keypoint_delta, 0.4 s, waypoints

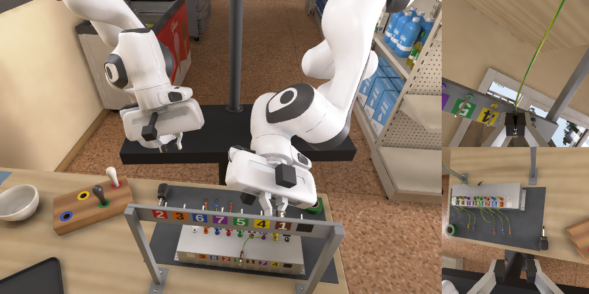R -138 457 518, 20 91 -37, -97 23 3, 26. L 94 435 295, -6 25 -97, 88 48 7, 4. Camera 696, -1 67 75, 100 2 0

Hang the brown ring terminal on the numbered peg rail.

R500500500 L498505485495498499503503499
